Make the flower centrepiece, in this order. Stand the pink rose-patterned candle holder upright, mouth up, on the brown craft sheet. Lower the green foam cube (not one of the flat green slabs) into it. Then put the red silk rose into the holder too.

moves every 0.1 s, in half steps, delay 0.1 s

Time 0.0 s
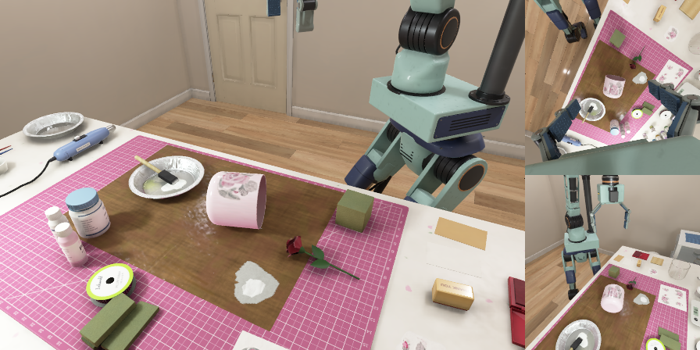C535 R512531400500600500529500404138e583466454

hold
R501512497500502504500
R502530495498504512500
R506548493499508518500
R505564491498512527500
R506576489498514531500
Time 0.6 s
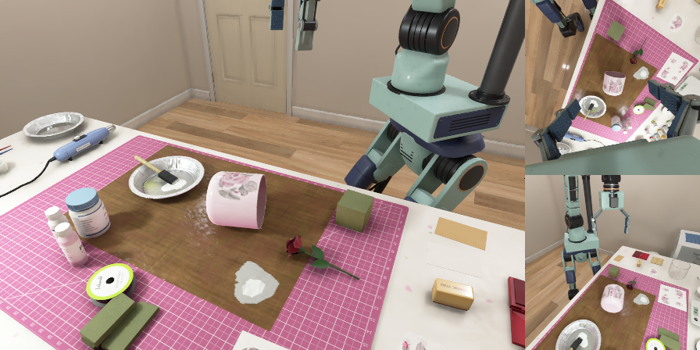C535 R513539399489599499525502403138e586465456

R507580491498514531500
R507582491499514533500
R506584489499514533500
R508582488497514534500
R506582489497514534500
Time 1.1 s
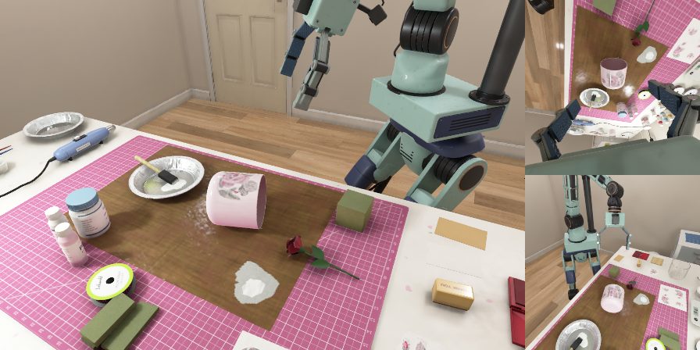C535 R514562396460591502510506401138e593463458

R506580489498514531500
R508582488498514531500
R504584490497514534500
R499584492497514534500
R487582495496514532500
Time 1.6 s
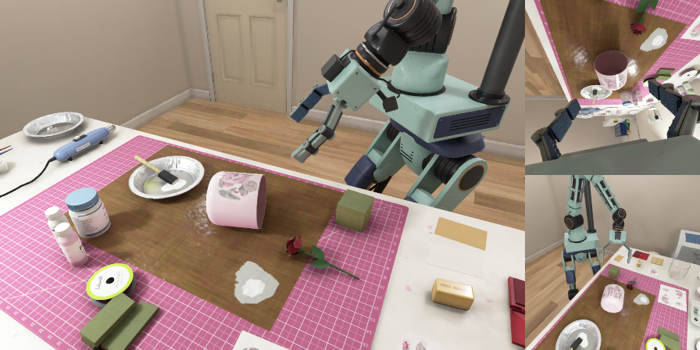C535 R516585393434575507495505400138e590467443

R478584498496514532500
R472572501497512525500
R473556503497508519500
R480532504498504512500
R493512503
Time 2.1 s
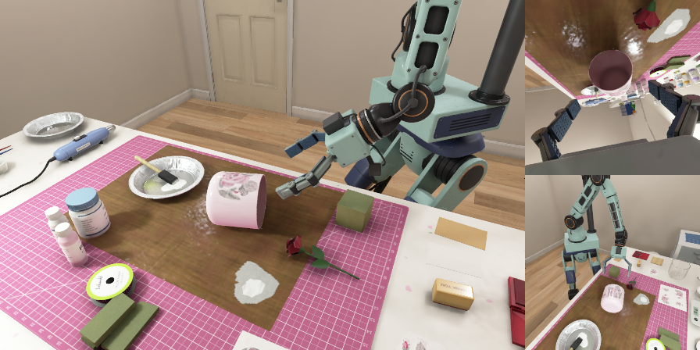C535 R510605393420558514483500401138e585484414

hold
R500500500
hold
hold
R496502502
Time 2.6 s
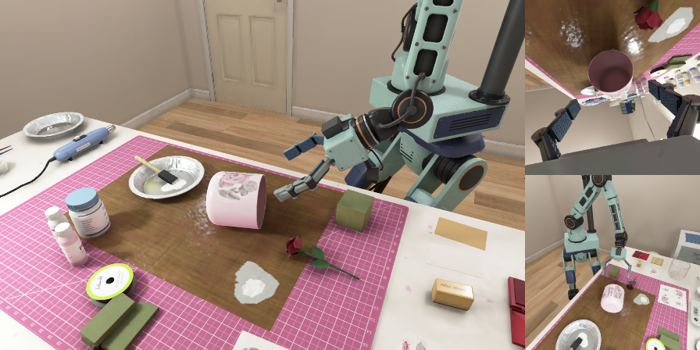C535 R510605393419558514483500401138e585485414

R481514501
R464528502
R450538506
R444542506
R440542508
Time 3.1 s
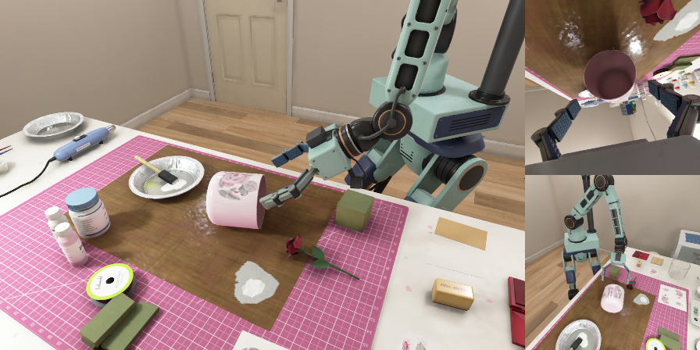C535 R501612394419558514483500401138e580489410

R439542510
R441542509
R445540508
R452534509e474536485
R466524506e483526490
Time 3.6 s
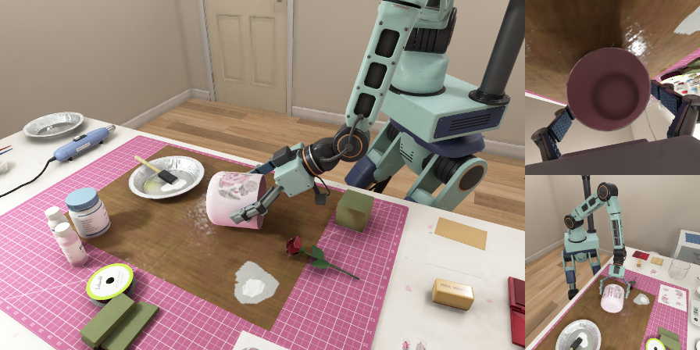C535 R485623396419558514483500401138e569501405

R484512502
R494504500
R500500500
hold
R500500500500500500474
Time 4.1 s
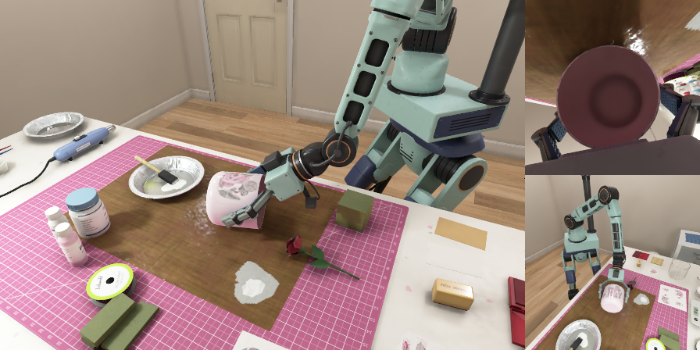C535 R481626397419558514483500401138e567504404

hold
hold
hold
hold
hold
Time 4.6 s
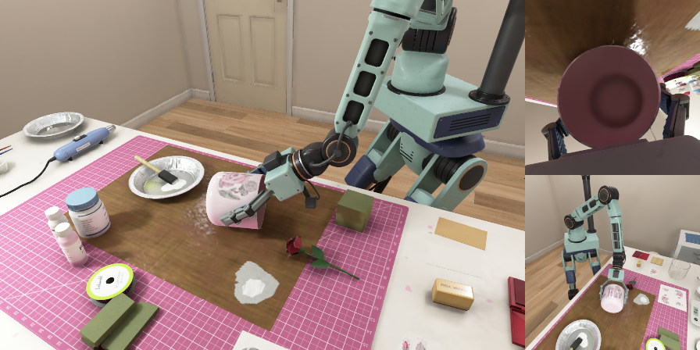C535 R481626397419558514483500401124e567504404

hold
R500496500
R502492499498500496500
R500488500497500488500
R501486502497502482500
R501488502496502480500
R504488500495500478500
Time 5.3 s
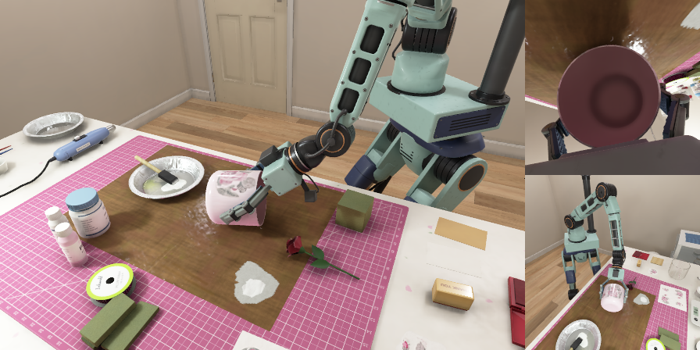C535 R481624397424564513483500401124e566499408

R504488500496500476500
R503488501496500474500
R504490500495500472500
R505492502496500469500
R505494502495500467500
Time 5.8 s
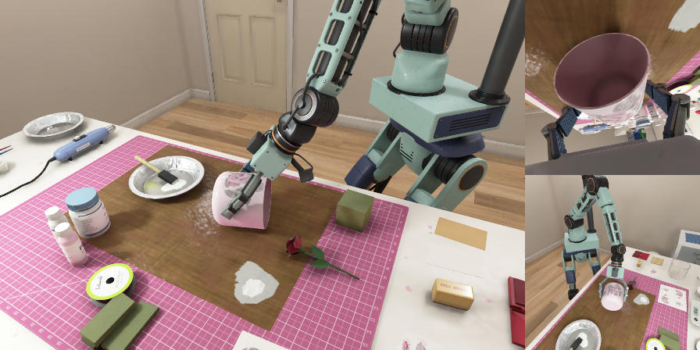C535 R483621397442580511482500402125e561491420

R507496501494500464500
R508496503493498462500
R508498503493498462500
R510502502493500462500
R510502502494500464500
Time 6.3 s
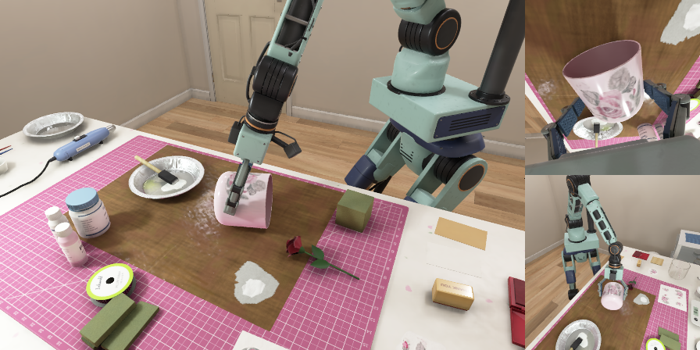C535 R484619398474596505483500401125e543492444

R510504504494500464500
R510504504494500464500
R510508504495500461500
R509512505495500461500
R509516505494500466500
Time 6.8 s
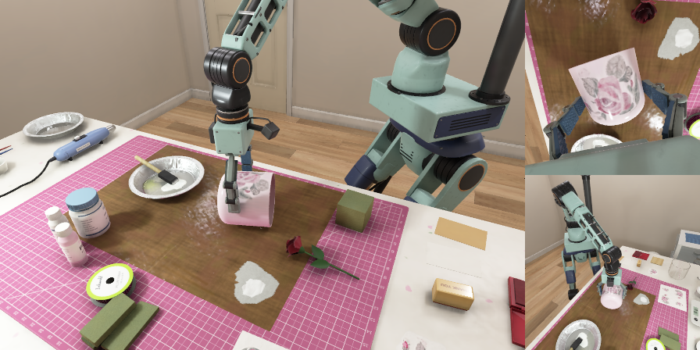C535 R486619399505600499483500402121e532500453

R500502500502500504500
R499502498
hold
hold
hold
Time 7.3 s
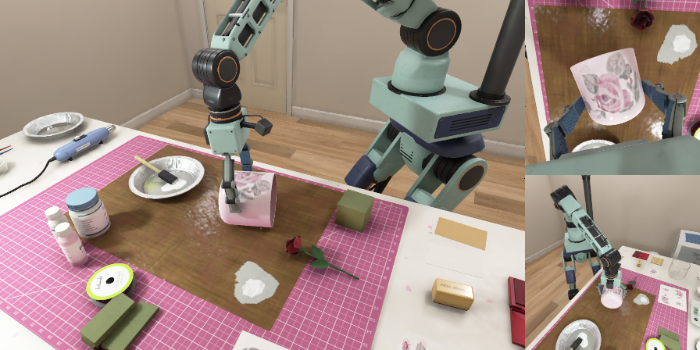C535 R487619398510599498483499402120e531503454

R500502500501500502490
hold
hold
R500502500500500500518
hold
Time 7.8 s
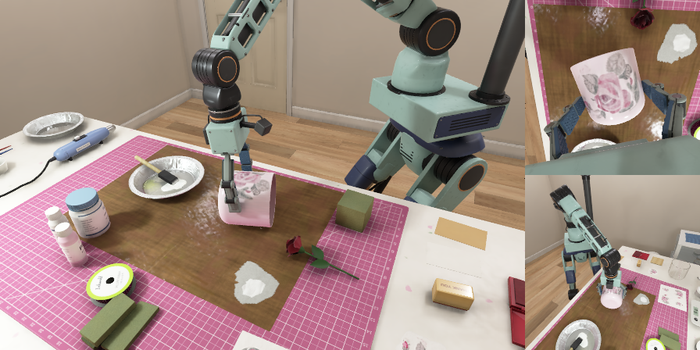C535 R486619399510599497483499402120e531502454

hold
hold
hold
R500502500502500506500
R500502500503500512500
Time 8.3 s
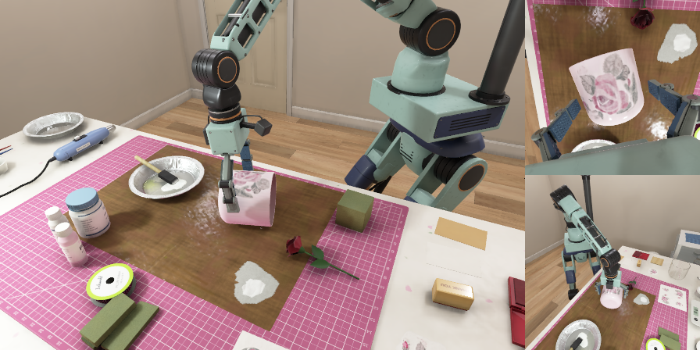C535 R486619399510599497483499402138e531502454

R502504499502500521500
R501508502505498528500
R501510502506498534500
R500508500506500536500
R500508500506500536500
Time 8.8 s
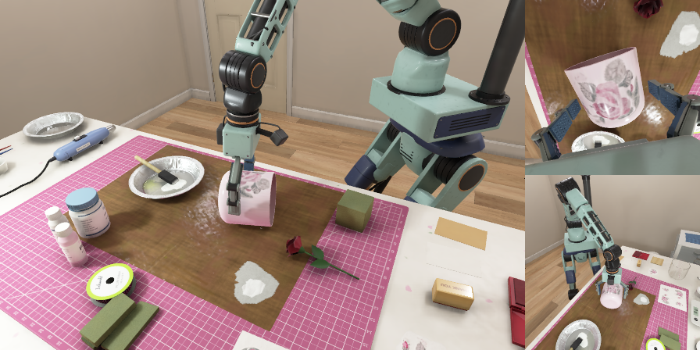C535 R486621399488599501483499401138e539494448

R500508500506500536500
R501508502506498536500
R501506502506498536500e574496408
R500508500506500536500
R500508500506500536500
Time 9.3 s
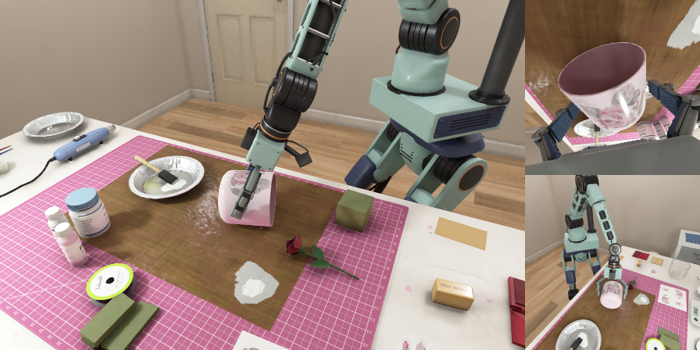C535 R487623399456590506485499401138e556489428

R500506500507500538500
R499504503507500538500
R498504501506500536500
R497506499506500534500e521544461
R497506499505500528500e487530484
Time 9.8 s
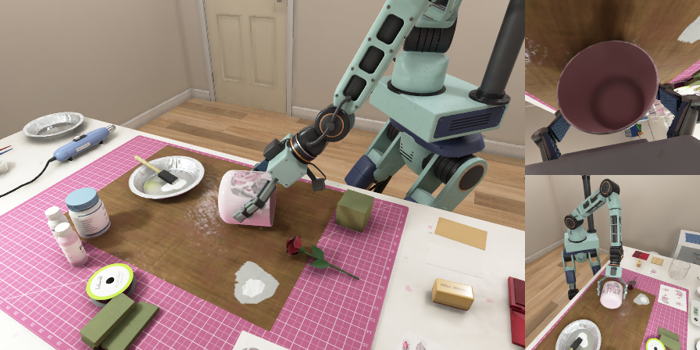C535 R487625399427567511485500401138e579502400

R499506498504500520500e464516502
R499502498501500513500e466508508
hold
hold
R501500502
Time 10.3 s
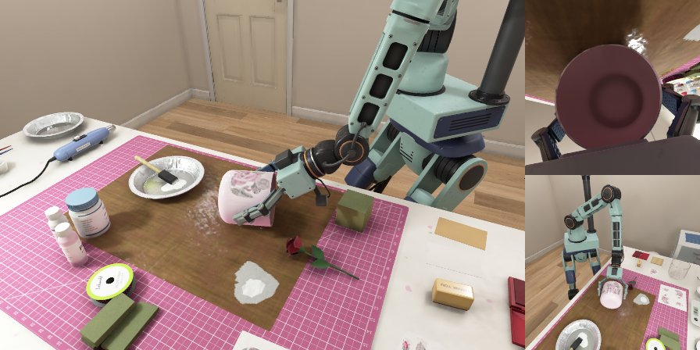C535 R487626398419557512485500401138e574504400

hold
hold
R500500500500500500474
hold
hold
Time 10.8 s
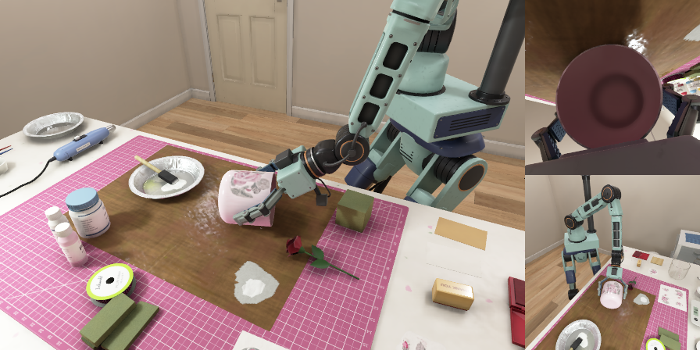C535 R487626399419557512485500401137e574504400

hold
R500500500
hold
hold
R500498500501500497500
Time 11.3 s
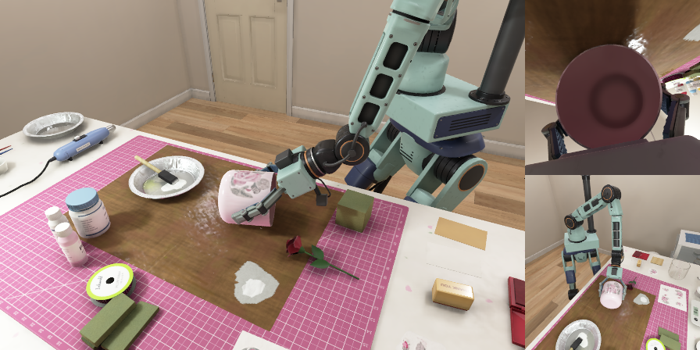C535 R487626399419557512485500401124e574504400

R500494500
R500490500499500492500
R500486500496500484500
R500486500496500480500
R502488499497500477500
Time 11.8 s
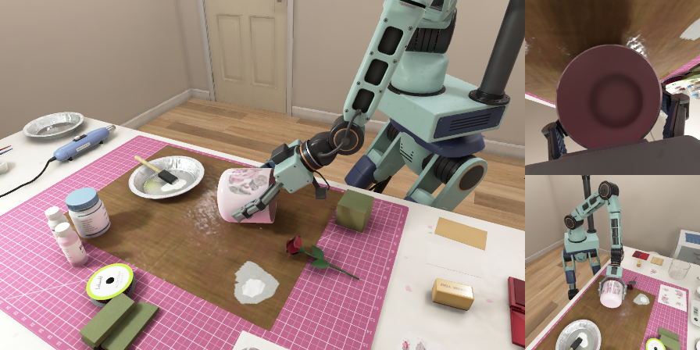C535 R487624399424564511485500401124e573500404

R502488499496500476500
R503488501496500476500
R504490500496500474500
R504490498496500469500
R501490497495500467500
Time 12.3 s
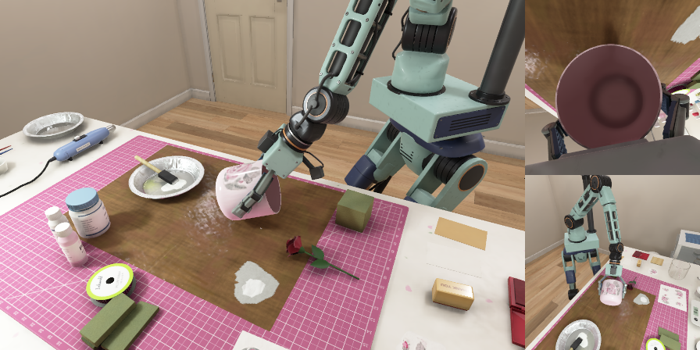C535 R488622399442581509485500401124e569491415

R501492497494500466500
R504492498495500463500
R504492498495500463500
R504496498494498464500
R504500498494498464500
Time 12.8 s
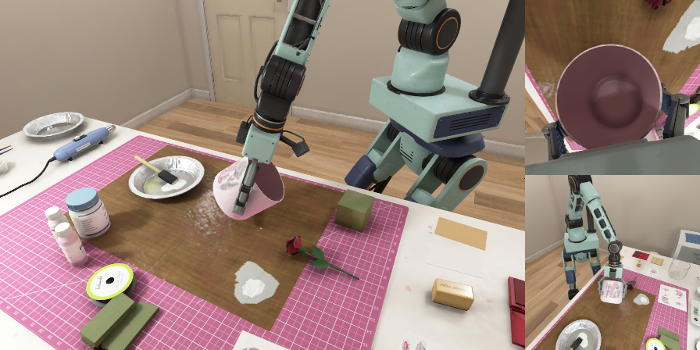C535 R488619398475597505485501401124e547489441

R504502500494500464500
R504502498494500464500
R504502498495500463500
R504506498495500463500
R504508498494500466500
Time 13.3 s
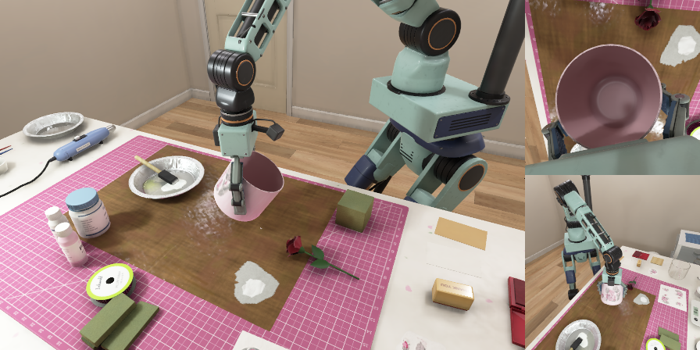C535 R489620398506600500486501401124e535498450

R503508501494500466500
R503508501495500467500
R504510498497500471500
R504510498496500476500
R502508499496500476500
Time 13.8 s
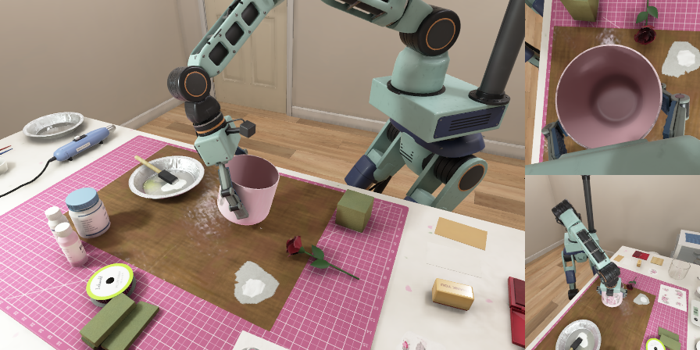C535 R490623398538592495486500401124e522519453

R500508500497500477500
R502510499498500479500
R504510498499500481500
R502508499498500486500
R500508500499500492500
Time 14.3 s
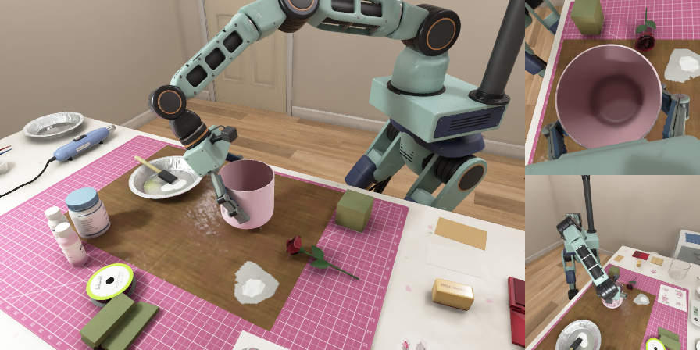C535 R490626398554584493486500401124e519532451

R500508500
R500510500
R500510500
R500508500
R500508500
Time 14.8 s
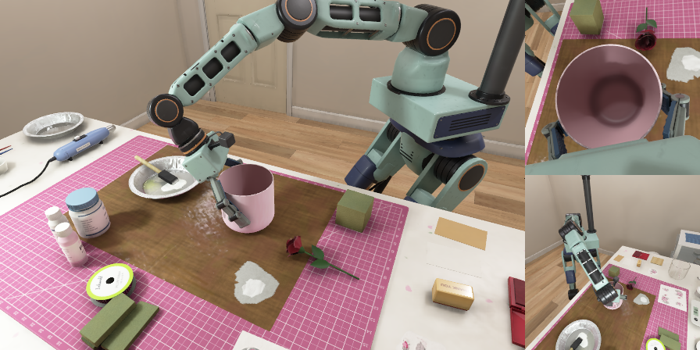C535 R490628398556582492486500401124e518537449

R500512500
R500518500
R500500500
hold
R500500500
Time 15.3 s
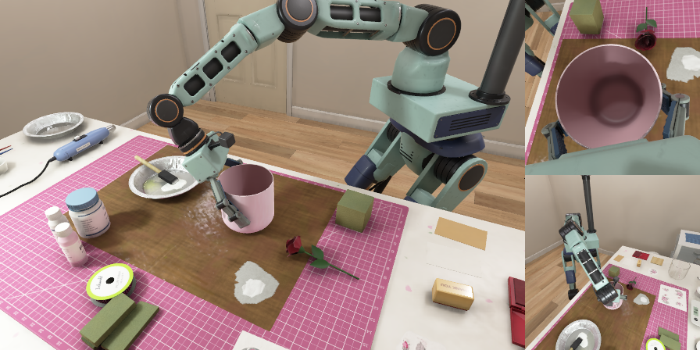C535 R490628398556582492486500401124e518537449

hold
hold
hold
hold
R500502500500500500514
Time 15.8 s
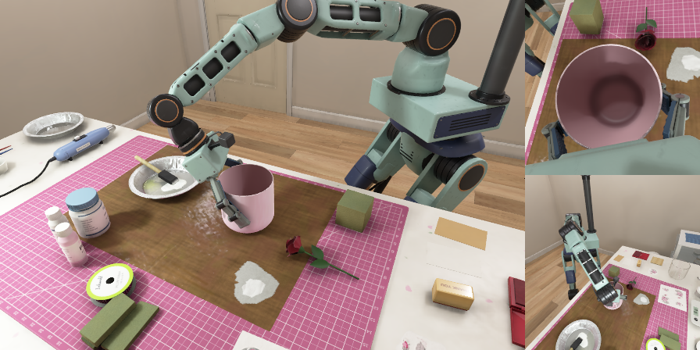C535 R490628398556582492486500401124e518537449

hold
R500500500
hold
R502494499
R506476500500500504500
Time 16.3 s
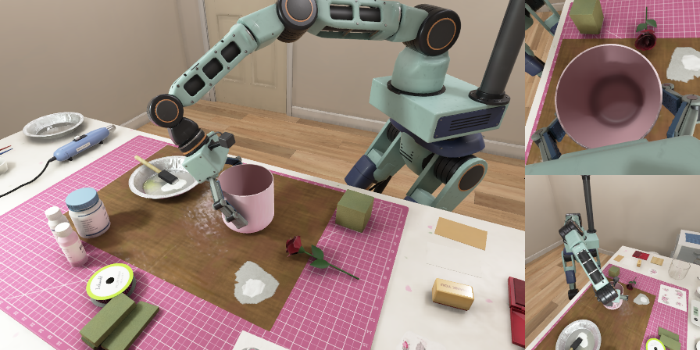C535 R490628398556582492486500401138e518537449

R511452500500500511500
R515424500502500516500
R523412497504502520500
R538412497504504524500
R556426498506508526500
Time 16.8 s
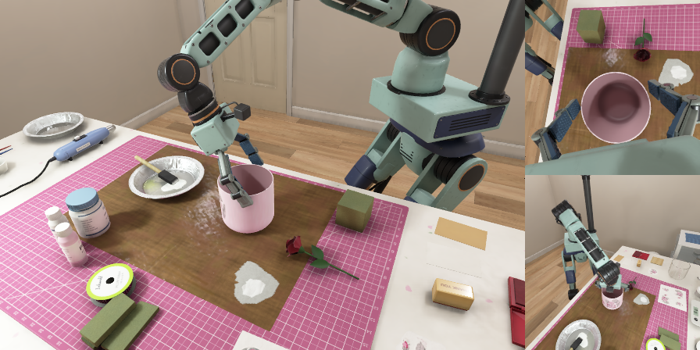C535 R496609397542591493484500401138e527509455

R581458497507514523500e572388518
R598492496507518521500e574408510
R605506497508522518500e578418500
R607506497508522518500e580430488
R607508497508520518500
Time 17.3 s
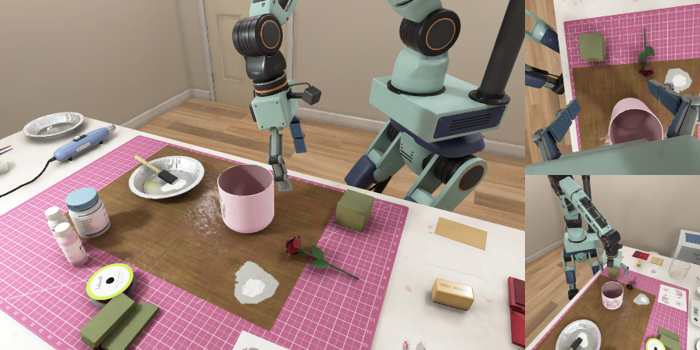C535 R519604396522597494469502405138e544486457

R605508497508520518500
R599506498508522518500
R594506496507520517500
R577504498505516513500
R556504498504512509500
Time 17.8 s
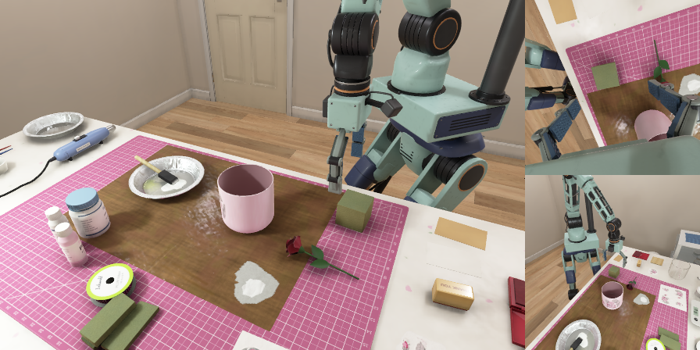C535 R548606394502600498450500414138e570471449

R528502499
hold
R500500500500500500500
R500500500
hold
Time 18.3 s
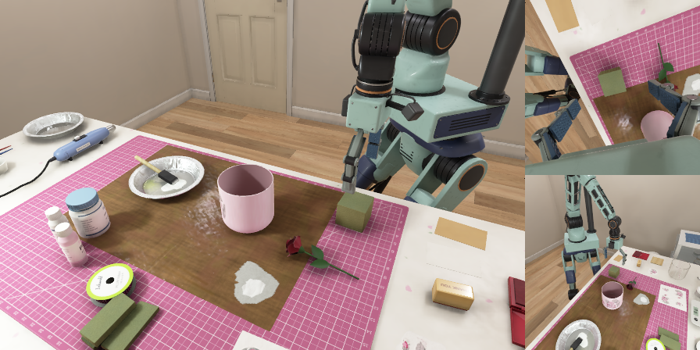C535 R552606394500600499447499415138e573470448

hold
R500524500502500499460
R500550500502500499460
R498562501500500500460
R499562503498500501460
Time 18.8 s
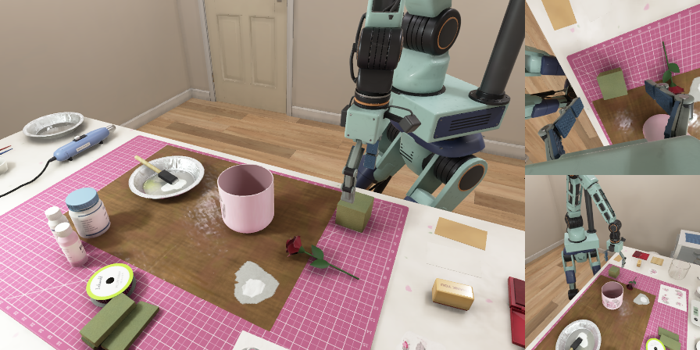C535 R551614394500600500447500415123e570472445

R501554502
R500542500
R500522500
R500506500
hold
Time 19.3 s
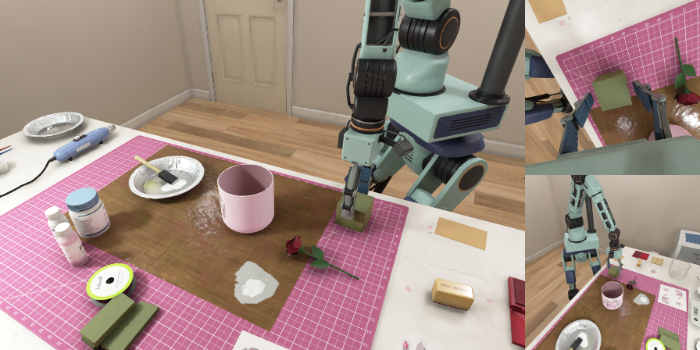C535 R551625394500600499447500415089e564478437

hold
R500500500500500500467
hold
hold
hold
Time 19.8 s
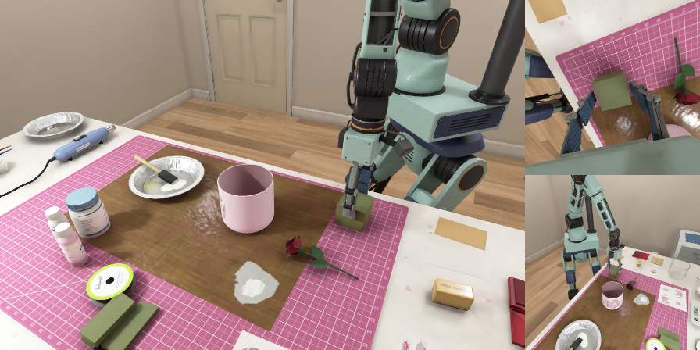C535 R552625394500600499447499415071e565478437

hold
hold
R500498500500500500494
R500480500
R499458498e511480532
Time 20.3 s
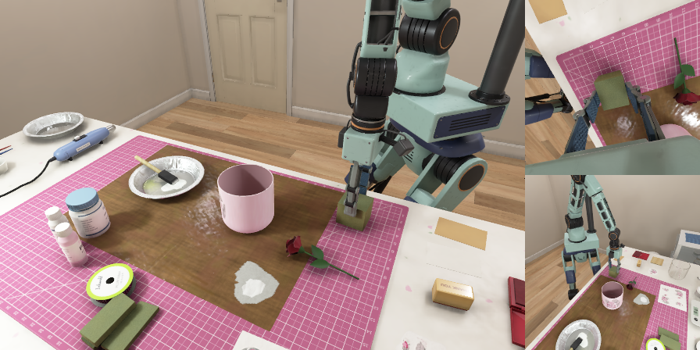C535 R552624394500600499447500415056e565478437

R497436499500500500490
R489426500
R475424502500500500505
R456426503
R436438503501500497506
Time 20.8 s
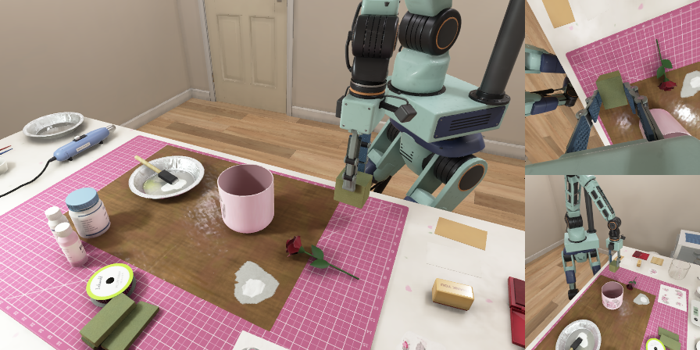C535 R548605395499600499447499415053e572471448

R421448503
R413458504
R428468504
R464486502
hold
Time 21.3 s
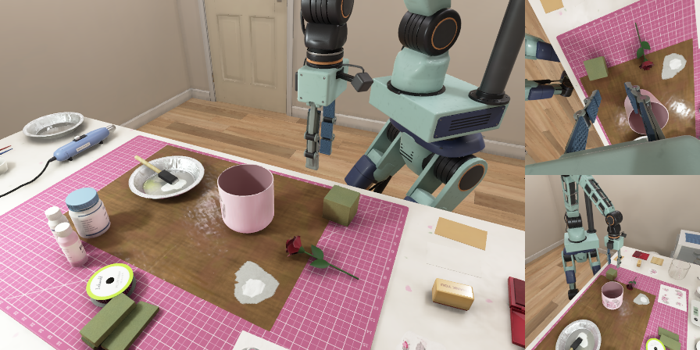C535 R528593396501600499447500415056e569471453

hold
R512516504500500500533
R526536504
R538554508
R548568510501502502500
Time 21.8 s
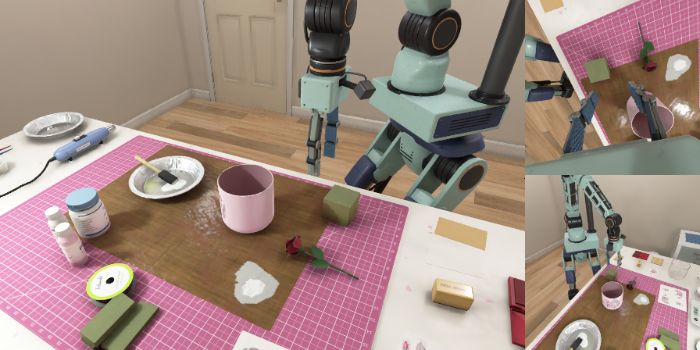C535 R532598396501600499447500415076e568471453

R552574511
R551574509
R538568508
R522562506500502500500
R510550502
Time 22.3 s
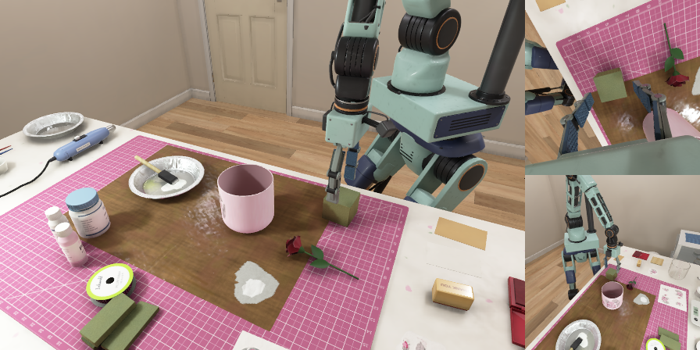C535 R544618399500600500446500416089e565475445

R503538501
R500520500
hold
hold
hold
hold
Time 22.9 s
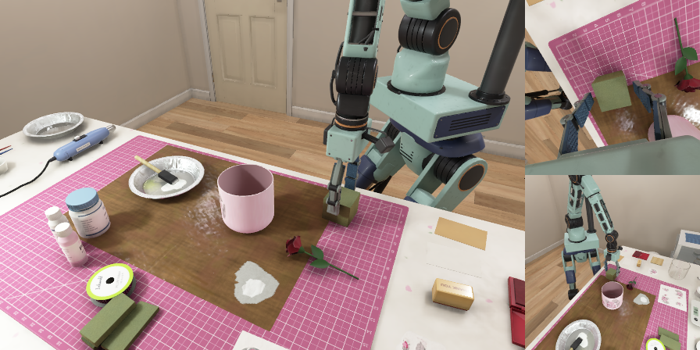C535 R544625399500600500446500416089e562479439

R500500500500500500465
hold
hold
hold
hold
